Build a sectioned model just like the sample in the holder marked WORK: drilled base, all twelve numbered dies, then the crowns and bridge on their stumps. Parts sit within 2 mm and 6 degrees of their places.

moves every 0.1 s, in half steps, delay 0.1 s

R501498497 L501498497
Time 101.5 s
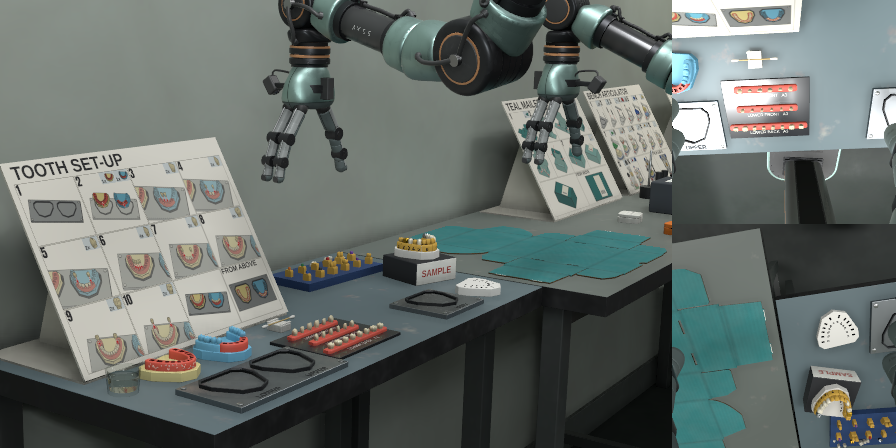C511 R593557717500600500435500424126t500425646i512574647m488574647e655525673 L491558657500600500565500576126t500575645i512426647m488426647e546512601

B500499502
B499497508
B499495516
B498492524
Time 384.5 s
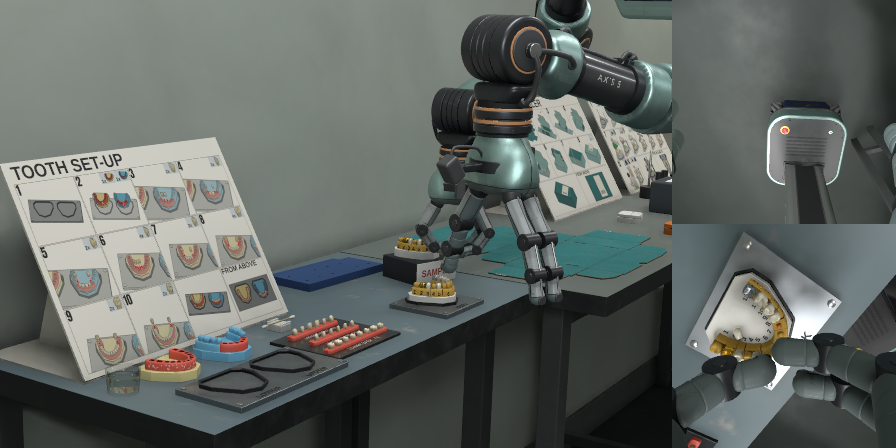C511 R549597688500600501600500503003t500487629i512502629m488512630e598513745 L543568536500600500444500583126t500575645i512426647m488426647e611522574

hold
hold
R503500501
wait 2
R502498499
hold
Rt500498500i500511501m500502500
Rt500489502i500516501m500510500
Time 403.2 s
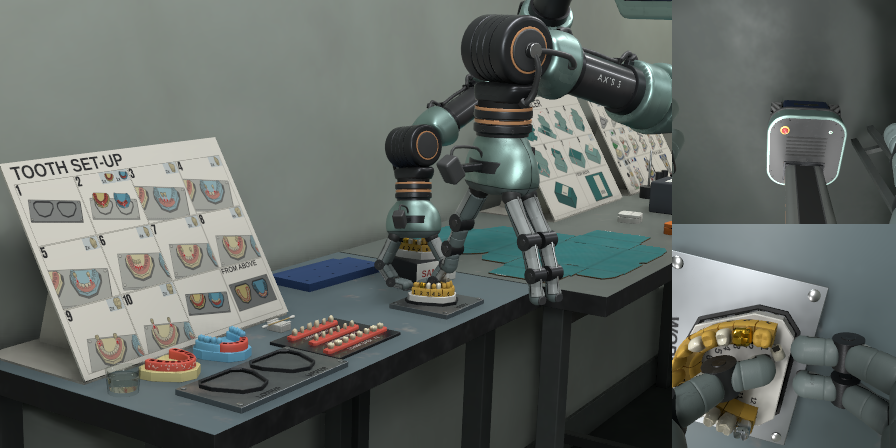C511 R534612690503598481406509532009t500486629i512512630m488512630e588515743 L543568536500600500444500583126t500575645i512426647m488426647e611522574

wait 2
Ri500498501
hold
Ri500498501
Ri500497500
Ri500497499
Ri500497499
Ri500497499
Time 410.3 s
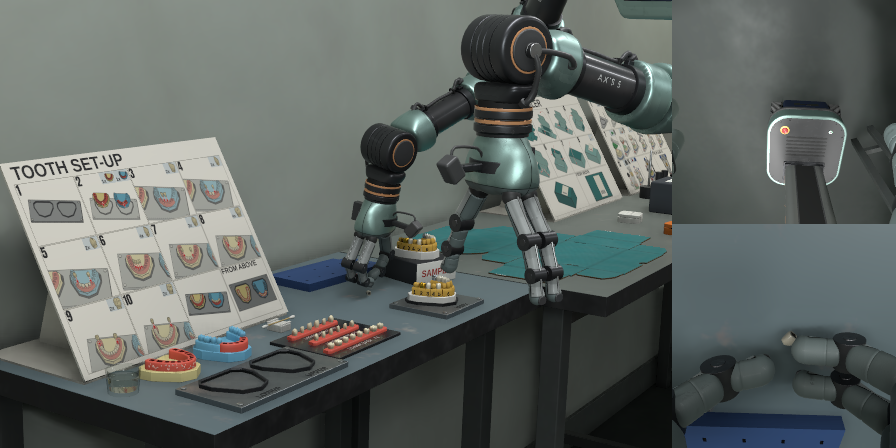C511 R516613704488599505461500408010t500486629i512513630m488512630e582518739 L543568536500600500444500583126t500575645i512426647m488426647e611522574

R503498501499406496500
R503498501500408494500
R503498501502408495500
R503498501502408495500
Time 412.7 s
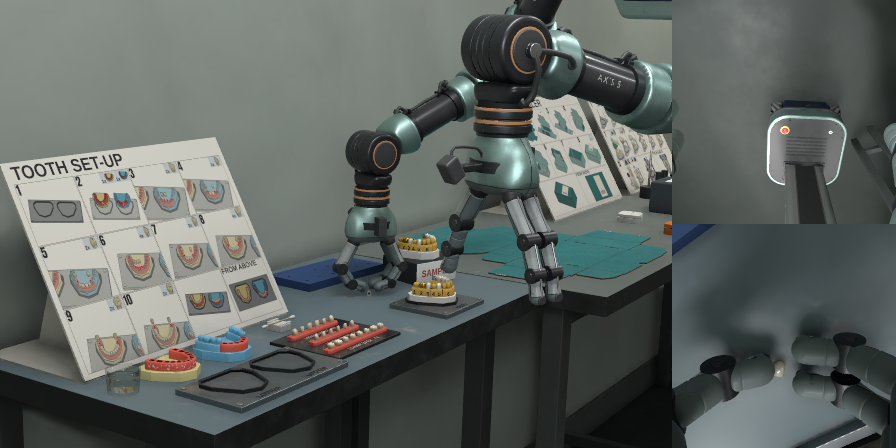C511 R516617704500600500591500541010t500486629i512513630m488512630e578519737 L543568536500600500444500583126t500575645i512426647m488426647e612522574

hold
hold
R502498499
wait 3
Rm500498501
hold
Rm500498501
Rm500497500
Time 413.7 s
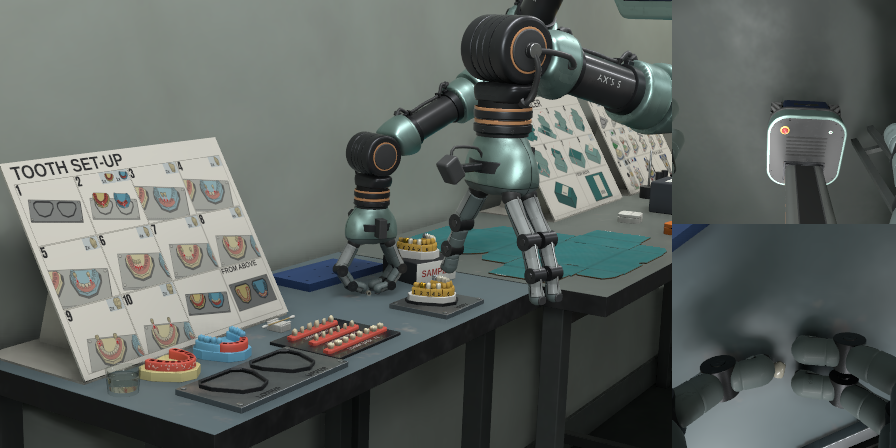C511 R516617704500600500591500541009t500486629i512513630m488510631e578520736 L543568536500600500444500583126t500575645i512426647m488426647e612522574

Rm500497500
Rm500497499
Rm500496499
hold
Rm500497499
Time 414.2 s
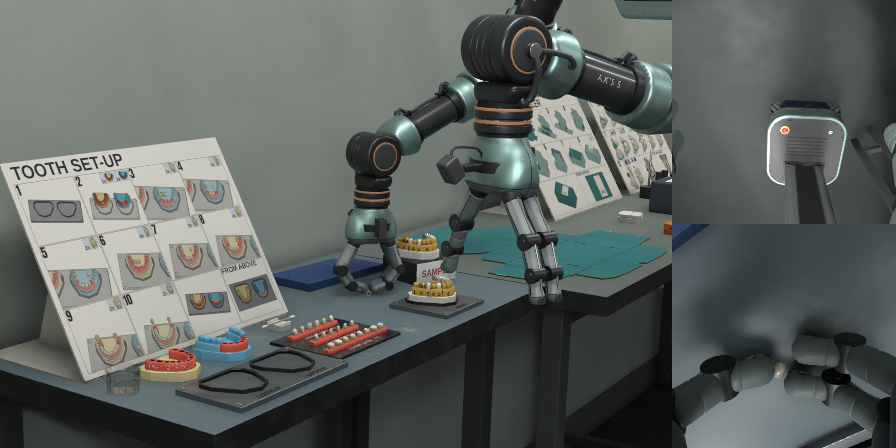C511 R516617704500600500591500541006t500486630i512513630m488506630e578520736 L543568536500600500444500583126t500575645i512426647m488426647e612522574

Rm500497499
Rm500497499
Rm500497499
Rm500497499
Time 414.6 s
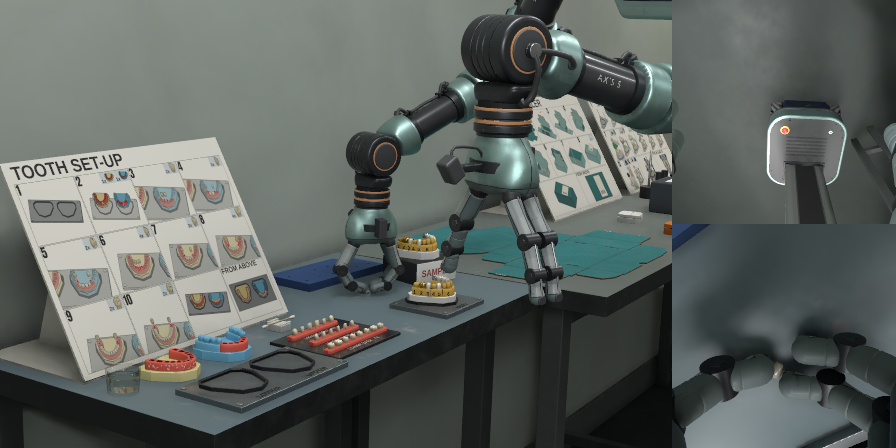C511 R516617704500600500591500541006t500485630i512513630m488504630e578520736 L543568536500600500444500583126t500575645i512426647m488426647e612522574

hold
Rm500496499
hold
Rt500502499m500497499
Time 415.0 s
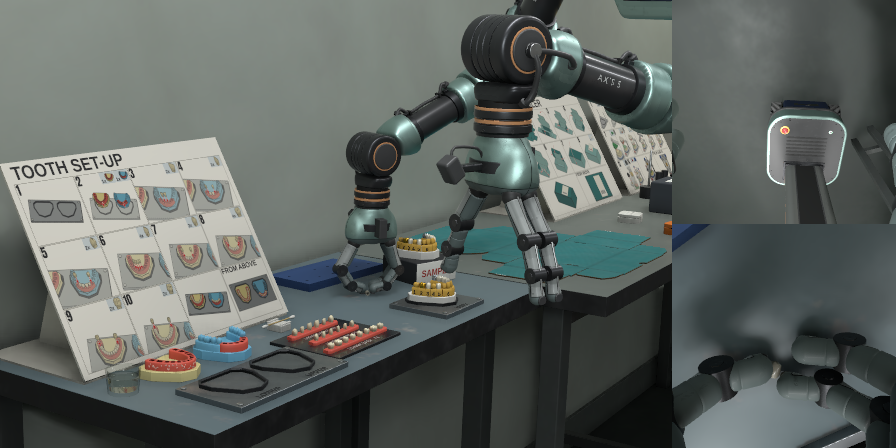C511 R516617704500600500591500541006t500484630i512513630m488502630e578520736 L543568536500600500444500583126t500575645i512426647m488426647e612522574

hold
hold
hold
Rm500498499
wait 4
Rt500502499
R499498498t500501500m500499500
Rt500499500i500501500m500501500
Rt500498500i500502500m500502500
Ri500499500
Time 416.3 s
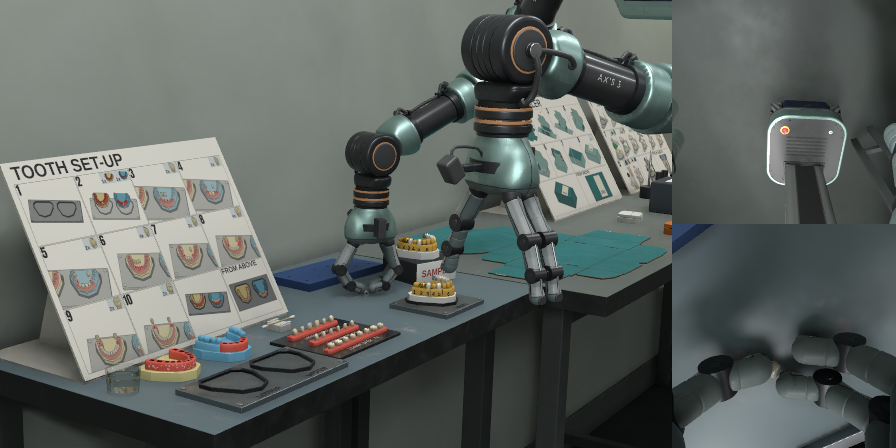C511 R516617704500600500591500541008t500484631i512513630m488503630e578520736 L543568536500600500444500583126t500575645i512426647m488426647e612522574

Rt500500499i500499500m500507500
Rt500503499m500508500
Rm500507501
R503498501497504499500
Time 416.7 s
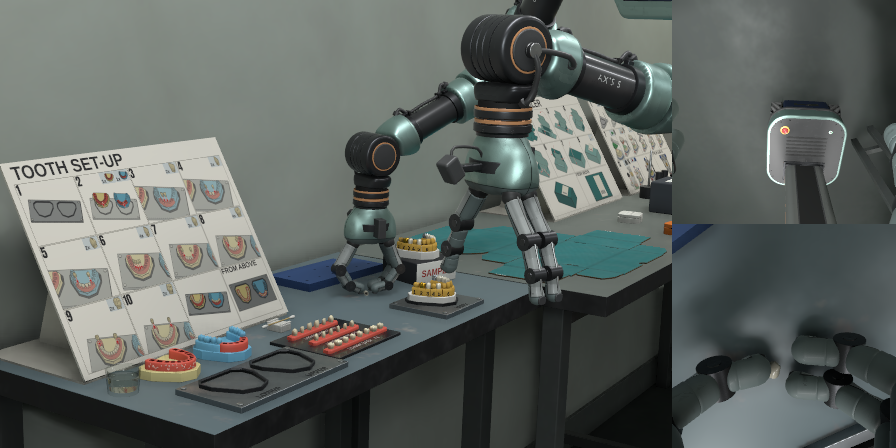C511 R516617704500600500591500541009t500485630i512512630m488510630e578520736 L543568536500600500444500583126t500575645i512426647m488426647e612522574

R503500501492510496500m500502501
R503500501492510496500t500501500
hold
hold
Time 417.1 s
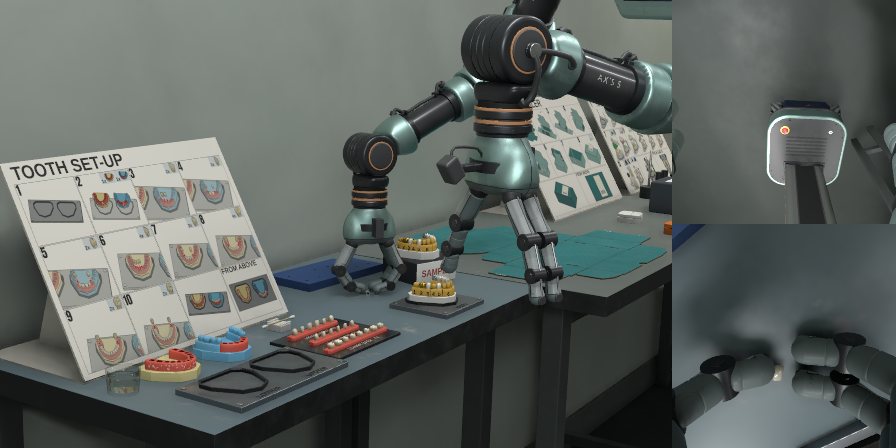C511 R516617704502600496593500536009t500486630i512512630m488512631e577519737 L543568536500600500444500583126t500575645i512426647m488426647e612522574

hold
Rm500498501
hold
Rm500497501
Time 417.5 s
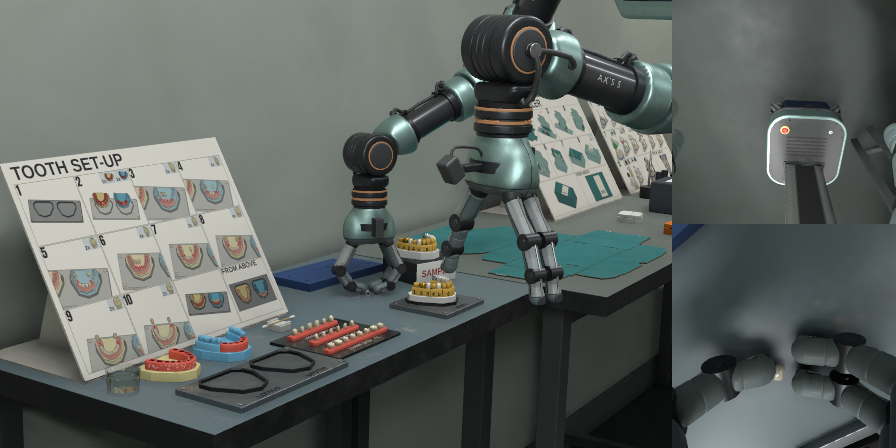C511 R516617704502600496593500536008t500486630i512512630m488511631e577519737 L543568536500600500444500583126t500575645i512426647m488426647e612522574

Rm500497500
Rm500496499
Rm500496499
Rm500496499
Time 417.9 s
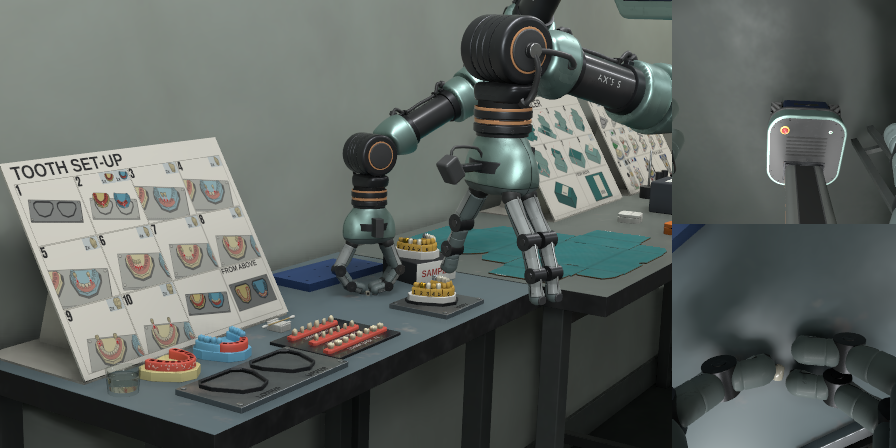C511 R516617704502600496593500536006t500486630i512512630m488507631e577519737 L543568536500600500444500583126t500575645i512426647m488426647e612522574

Rm500496499
Rm500496499
Rm500496498
Rm500496497
